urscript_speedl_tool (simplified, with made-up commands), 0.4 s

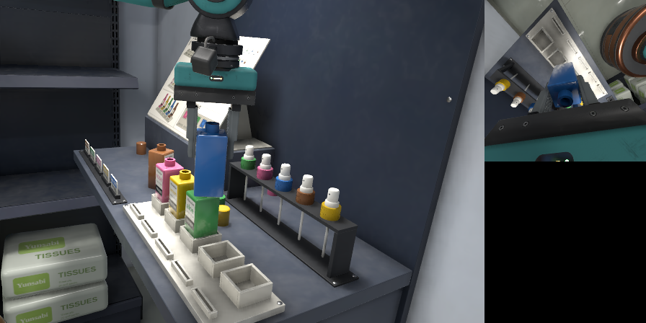R -33 162 551, 0 100 1, -99 0 -12, 44. Camera 1165, 3 31 95, 100 -9 0

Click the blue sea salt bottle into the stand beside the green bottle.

speedl(in_tool([0.023, -0.041, 0.166, -0.01, -0.01, -0.75]), a=5)
rq_move(177)
